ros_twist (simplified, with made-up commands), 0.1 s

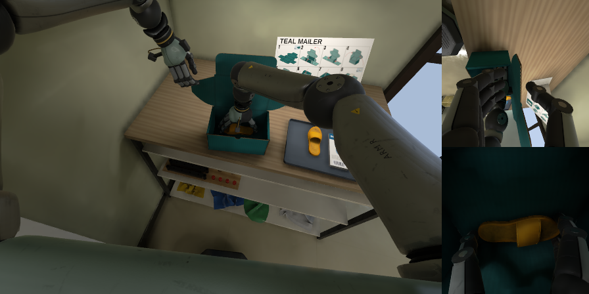R 683 -16 851, 14 1 -99, 3 100 1, 126, tips 0 -76 145, 23 73 147, 0 86 140, -23 74 147. L 711 171 1082, 18 -37 -91, 98 -5 21, 36, tips 0 28 145, 23 -26 147, 0 -26 147, -23 -26 147. Base. Head 6 54. Camera 128 8 1483, 57 6 -82, 10 -99 0

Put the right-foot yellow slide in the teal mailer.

right_twist: {linear: {x: 0.000, y: 0.000, z: 0.000}, angular: {x: 0.00, y: 0.00, z: 0.00}}
right_gripper: {position: 0.126}
right_thumb: {thumb_x: 0.000, thumb_y: -0.061, thumb_z: -0.031}
right_index: {index_x: 0.000, index_y: 0.062, index_z: -0.040}
right_middle: {middle_x: 0.000, middle_y: 0.033, middle_z: -0.023}
right_ring: {ring_x: 0.000, ring_y: 0.055, ring_z: -0.031}
left_twist: {linear: {x: 0.000, y: 0.000, z: 0.000}, angular: {x: 0.00, y: 0.00, z: 0.00}}
left_gripper: {position: 0.036}
left_thumb: {thumb_x: 0.000, thumb_y: 0.000, thumb_z: 0.000}
left_index: {index_x: 0.000, index_y: 0.000, index_z: 0.000}
left_middle: {middle_x: 0.000, middle_y: 0.000, middle_z: 0.000}
left_ring: {ring_x: 0.000, ring_y: 0.000, ring_z: 0.000}
cmd_vel: {linear: {x: 0.000, y: 0.000}, angular: {z: 0.00}}
head: {pan: 0.00, tilt: 0.00}
